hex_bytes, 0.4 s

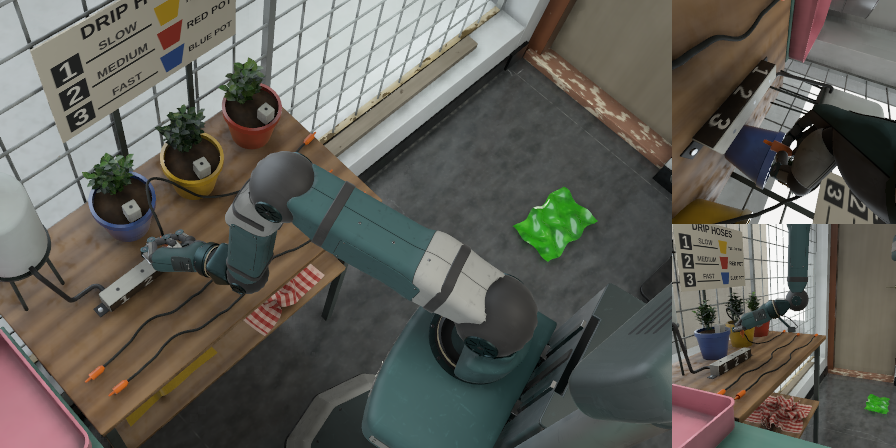R -178 1373 671, -34 46 82, -92 0 -39, 0, tips 17 35 105, 19 57 107, 5 36 70. Camera 1487, 11 88 46, 99 -12 0

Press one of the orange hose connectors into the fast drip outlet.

84280083E7FE7C0805FFF800800800800800800800800800
